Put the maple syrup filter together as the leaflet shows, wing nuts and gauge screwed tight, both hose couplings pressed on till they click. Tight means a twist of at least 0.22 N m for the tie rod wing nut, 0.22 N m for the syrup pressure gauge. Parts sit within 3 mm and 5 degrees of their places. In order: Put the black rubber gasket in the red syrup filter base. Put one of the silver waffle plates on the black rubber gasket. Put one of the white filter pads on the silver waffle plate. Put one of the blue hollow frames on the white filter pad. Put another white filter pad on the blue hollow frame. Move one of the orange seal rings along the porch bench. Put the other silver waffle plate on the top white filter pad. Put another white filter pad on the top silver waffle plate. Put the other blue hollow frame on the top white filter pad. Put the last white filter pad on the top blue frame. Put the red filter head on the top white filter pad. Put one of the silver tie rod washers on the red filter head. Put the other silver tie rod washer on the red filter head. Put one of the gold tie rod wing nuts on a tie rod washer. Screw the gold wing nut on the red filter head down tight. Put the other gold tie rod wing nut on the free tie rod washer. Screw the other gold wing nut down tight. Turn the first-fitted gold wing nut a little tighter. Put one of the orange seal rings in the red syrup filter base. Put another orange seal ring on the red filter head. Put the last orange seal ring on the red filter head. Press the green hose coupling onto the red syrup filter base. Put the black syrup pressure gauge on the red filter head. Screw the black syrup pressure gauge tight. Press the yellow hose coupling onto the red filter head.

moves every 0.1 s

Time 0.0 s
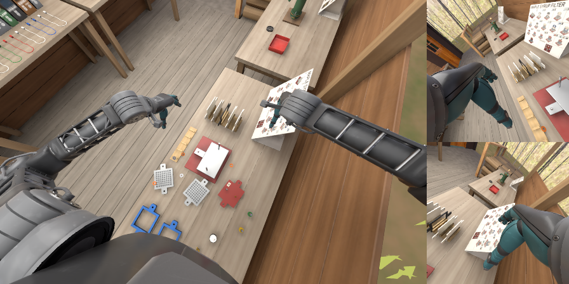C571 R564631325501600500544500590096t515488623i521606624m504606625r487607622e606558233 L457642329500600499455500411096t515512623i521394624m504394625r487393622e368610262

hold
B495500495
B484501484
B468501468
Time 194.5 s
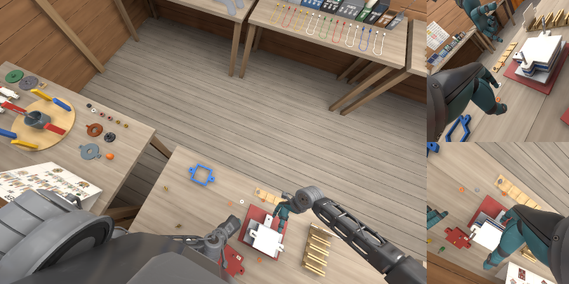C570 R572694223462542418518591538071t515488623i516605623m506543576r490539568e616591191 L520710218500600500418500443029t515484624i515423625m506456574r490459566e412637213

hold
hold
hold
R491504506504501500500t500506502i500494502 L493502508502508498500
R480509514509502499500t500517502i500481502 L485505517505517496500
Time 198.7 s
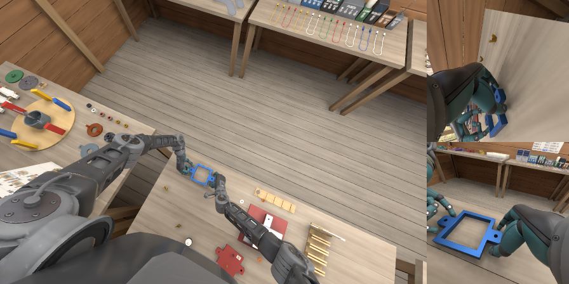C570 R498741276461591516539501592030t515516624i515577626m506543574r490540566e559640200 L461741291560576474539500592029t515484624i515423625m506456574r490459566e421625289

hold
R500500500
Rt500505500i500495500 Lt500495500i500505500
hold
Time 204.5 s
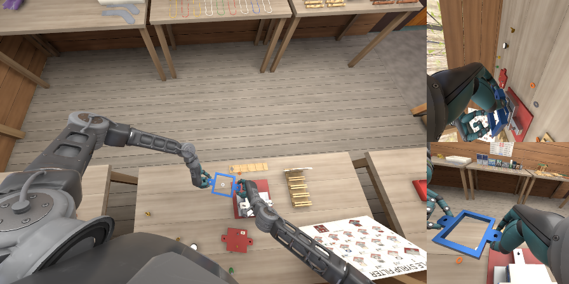C570 R535707262459591508519500598014t516526624i517567625m506544563r490543556e606618183 L495707269569571486520500598014t515474624i516433625m507455563r490457555e400612302

R546500480500492501500e520469480 L544500468499492496500
R546500480500492500500t504531488m500501500e516471482 L544500468500492496500
R546500480500491500500e513472483 L545500468500492497500
R546500480500491500500e511474484 L546500467500491497500
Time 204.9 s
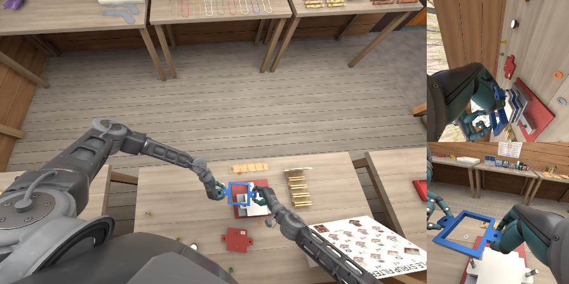C570 R552707254458591504508500600014t516526624i517567625m506545563r490543556e613605174 L512707257573568493509500600014t515474624i516433625m507455563r490457555e411620300

R545500480500492500500e508477485 L546500468500491497500
R543500480500492500500 L544499468500492497500
R541500481500492500500 L542499470500493497500
R532501485500494500500 L534500477500494498500
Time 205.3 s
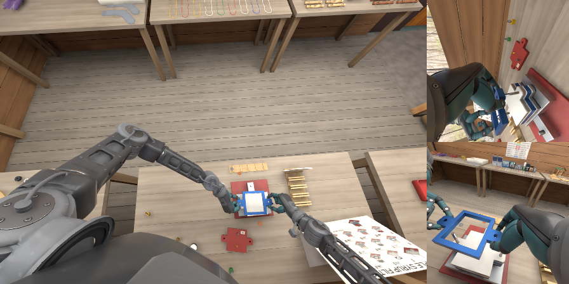C570 R573707238458591498496500600015t516526624i517567625m506545563r490543556e616596162 L532707236577564503496500600014t515474624i516433625m507455563r490457555e426625292

R521501490500496500500 L523499485500496499500
R510500495 L512499493500497500500
R504500499 L505500497
L502500499
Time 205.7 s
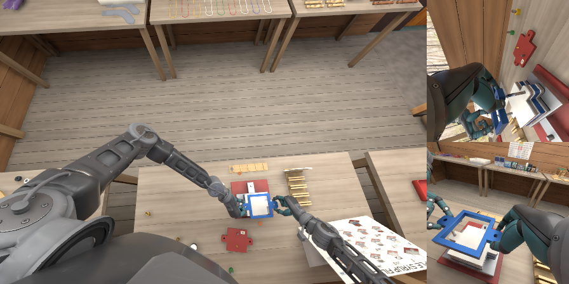C570 R578707236458591497493500600014t516526624i517567625m506545563r490543556e616594161 L537707233576564506493500600014t515474624i516433625m507455563r490457555e435625292

L500500500
hold
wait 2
R499501501 L500501501
R499503501500499501500 L500502502
